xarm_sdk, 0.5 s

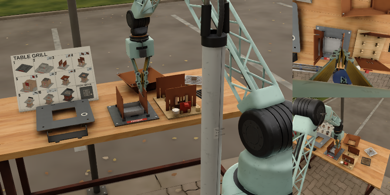R 871 161 127, 0 0 -100, -1 -100 0, 2. Camera -765 568 852, 88 -23 -42, -27 -96 -5
arm.set_servo_cartesian([870.9, 161.4, 127.1, 180.0, 0.1, -0.3])
arm.set_gripper_position(12)

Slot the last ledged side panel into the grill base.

arm.set_servo_cartesian([870.9, 161.1, 111.5, 180.0, -0.1, -0.3])
arm.set_gripper_position(0)
